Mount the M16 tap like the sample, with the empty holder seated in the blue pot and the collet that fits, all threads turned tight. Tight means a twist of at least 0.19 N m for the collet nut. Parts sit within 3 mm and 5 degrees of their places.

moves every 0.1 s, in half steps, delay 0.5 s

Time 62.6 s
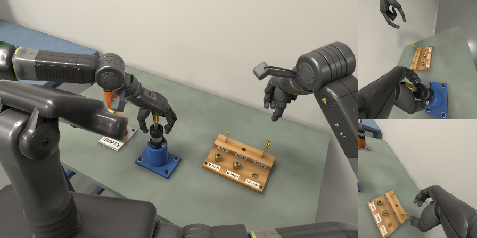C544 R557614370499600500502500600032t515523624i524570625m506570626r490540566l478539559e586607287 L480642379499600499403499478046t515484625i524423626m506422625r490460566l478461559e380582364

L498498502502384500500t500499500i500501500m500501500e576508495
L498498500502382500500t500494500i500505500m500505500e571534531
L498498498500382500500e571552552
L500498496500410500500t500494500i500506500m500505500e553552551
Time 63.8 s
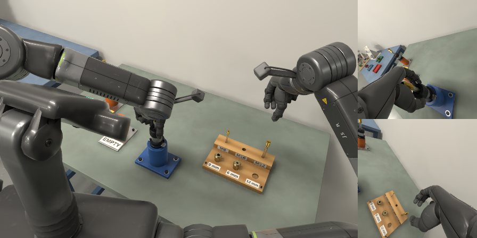C544 R557613370499600500502500600032t515523624i524570625m506570626r490540566l478539559e586607287 L480641379499600500527500404037t515480625i524429626m506429626r490460566l478460559e414565348

L498498498500600498500r500500497l500500498e439572536
L498498498500592498500r500500497l500500498e462562528
L498498498500590498500
L498498498500590498500r500499497l500499498
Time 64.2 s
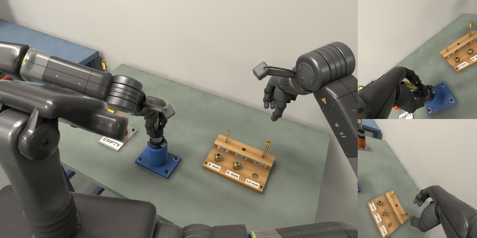C544 R557614370499600500502500600032t515523624i524570625m506570626r490540566l478539559e586607287 L480642379499600500450499413034t515477624i524429625m506429625r490460563l479460557e392573359

L498498498500592500500
L498498498500602500500e541576532
L498498498500612500500r500499499l500499498
L498498498500616498500
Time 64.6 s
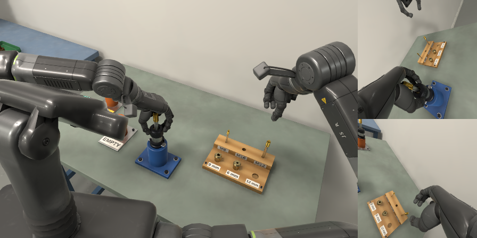C544 R557614370499600500502500600032t515523624i524570625m506570626r490540566l478539559e586607287 L480642379499600500406499465033t515478624i525429625m507429625r490461560l479460554e379587366

L498498498500618498500e603532510
L498498496502618500500r499499499
L498498496502618500500t501484497i498508499m500508498r500499499e623496488
L498498496502620502500t500495499i499502499m500502499r500499500e626466474
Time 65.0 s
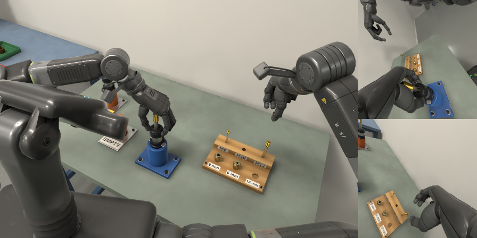C544 R557614370499600500502500600032t515523624i524570625m506570626r490540566l478539559e586607287 L480642379499600500405500530033t514477624i525429625m507429625r490460557l478459553e382603373

L498498496502610502500t500501500i500499500m500499500r500501501e609448464
L498496498502572502500i501498500m500498500
L498498498502520502500t499501500i501498500m500497500e527480487
L496500500502458502500t499501500i500497500m500497500
